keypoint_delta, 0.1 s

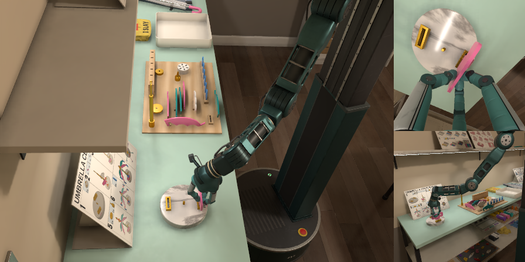R 99 1092 730, -5 100 1, 99 5 9, 2, tips 0 -13 153, 6 3 152, -6 4 151. Base. Camera 1183, 5 72 69, 100 -7 0

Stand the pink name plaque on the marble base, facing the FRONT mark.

R501501500493499499502500500t500518491i482490487m517490488 B500500500
